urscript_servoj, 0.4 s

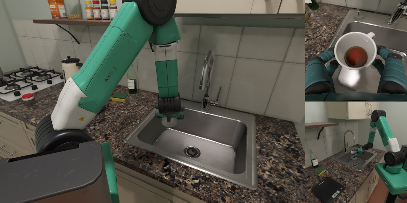R joints 74 35 138 -54 -45 98, 321 -399 994, 69 -33 -64, -44 -90 0, 67, tips 19 -42 146, 18 41 146, -18 40 146, -18 -42 146. Torso joints 861. Camera -315 -108 1433, 84 -27 -47, -31 -95 0
servoj([1.2979, 0.6042, 2.4076, -0.9415, -0.7896, 1.7139])
rq_move(119)
set_thumb([0.019, -0.042, 0.146])
set_index([0.018, 0.041, 0.146])
set_middle([-0.018, 0.040, 0.146])
set_ring([-0.018, -0.042, 0.146])
set_torso([0.861])

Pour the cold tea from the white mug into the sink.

servoj([1.3199, 0.6514, 2.3758, -0.7956, -0.7467, 1.5061])
rq_move(148)
set_thumb([0.018, -0.017, 0.141])
set_index([0.018, -0.002, 0.134])
set_middle([-0.018, -0.002, 0.133])
set_ring([-0.018, 0.002, 0.133])
